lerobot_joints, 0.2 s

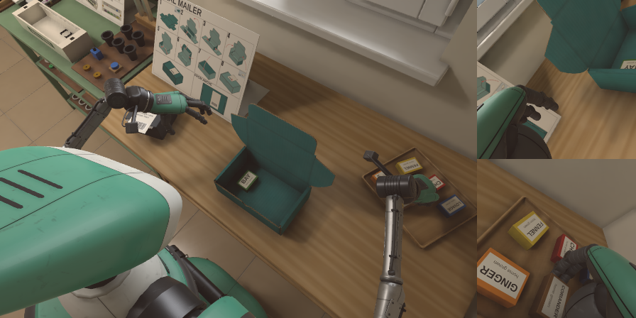R joints 58 41 -48 81 25 -73 52, 655 -313 21, 1 -8 -100, 92 -39 4, 51, tips 15 11 124, 24 77 125, 6 77 126, -10 40 61, -21 39 56. L joints -5 45 25 135 70 -75 -13, 420 275 127, 15 -10 -98, -81 56 -18, 96, tips 16 3 124, 21 -98 126, 0 -119 121, -12 -99 122, -28 -98 106. Torso joints 205. Base. Camera 142 -258 870, 33 39 -86, 65 -75 -9
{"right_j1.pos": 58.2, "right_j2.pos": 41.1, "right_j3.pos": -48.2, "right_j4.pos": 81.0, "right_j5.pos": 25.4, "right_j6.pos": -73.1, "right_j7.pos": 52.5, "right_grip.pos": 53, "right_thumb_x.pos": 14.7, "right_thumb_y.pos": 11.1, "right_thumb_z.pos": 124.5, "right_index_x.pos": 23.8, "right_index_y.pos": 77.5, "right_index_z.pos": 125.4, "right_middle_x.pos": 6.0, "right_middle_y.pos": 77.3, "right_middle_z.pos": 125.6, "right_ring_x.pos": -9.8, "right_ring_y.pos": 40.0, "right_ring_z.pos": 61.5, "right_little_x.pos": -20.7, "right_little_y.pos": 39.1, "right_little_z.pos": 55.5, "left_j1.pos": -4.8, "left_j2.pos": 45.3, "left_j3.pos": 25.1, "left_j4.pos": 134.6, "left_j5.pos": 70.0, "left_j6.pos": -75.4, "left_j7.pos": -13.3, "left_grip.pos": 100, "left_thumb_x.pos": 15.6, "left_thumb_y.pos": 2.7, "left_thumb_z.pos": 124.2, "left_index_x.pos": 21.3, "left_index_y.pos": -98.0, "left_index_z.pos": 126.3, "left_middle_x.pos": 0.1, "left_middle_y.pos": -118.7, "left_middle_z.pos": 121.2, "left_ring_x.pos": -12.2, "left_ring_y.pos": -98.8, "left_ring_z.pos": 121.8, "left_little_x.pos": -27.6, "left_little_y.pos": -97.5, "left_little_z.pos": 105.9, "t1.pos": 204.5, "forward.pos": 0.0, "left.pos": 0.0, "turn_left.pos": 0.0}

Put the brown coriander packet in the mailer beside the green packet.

{"right_j1.pos": 58.2, "right_j2.pos": 41.1, "right_j3.pos": -48.3, "right_j4.pos": 80.9, "right_j5.pos": 25.2, "right_j6.pos": -72.9, "right_j7.pos": 52.6, "right_grip.pos": 38, "right_thumb_x.pos": 15.8, "right_thumb_y.pos": 23.0, "right_thumb_z.pos": 123.4, "right_index_x.pos": 23.5, "right_index_y.pos": 71.8, "right_index_z.pos": 124.8, "right_middle_x.pos": 5.7, "right_middle_y.pos": 70.5, "right_middle_z.pos": 124.4, "right_ring_x.pos": -9.8, "right_ring_y.pos": 40.1, "right_ring_z.pos": 58.9, "right_little_x.pos": -20.7, "right_little_y.pos": 39.1, "right_little_z.pos": 53.8, "left_j1.pos": -4.7, "left_j2.pos": 45.4, "left_j3.pos": 25.0, "left_j4.pos": 134.6, "left_j5.pos": 70.0, "left_j6.pos": -75.4, "left_j7.pos": -13.3, "left_grip.pos": 100, "left_thumb_x.pos": 15.6, "left_thumb_y.pos": 2.9, "left_thumb_z.pos": 124.2, "left_index_x.pos": 21.3, "left_index_y.pos": -97.3, "left_index_z.pos": 126.7, "left_middle_x.pos": 0.5, "left_middle_y.pos": -118.1, "left_middle_z.pos": 121.2, "left_ring_x.pos": -12.3, "left_ring_y.pos": -99.3, "left_ring_z.pos": 121.8, "left_little_x.pos": -27.8, "left_little_y.pos": -98.6, "left_little_z.pos": 105.4, "t1.pos": 204.4, "forward.pos": 0.0, "left.pos": 0.0, "turn_left.pos": 0.0}
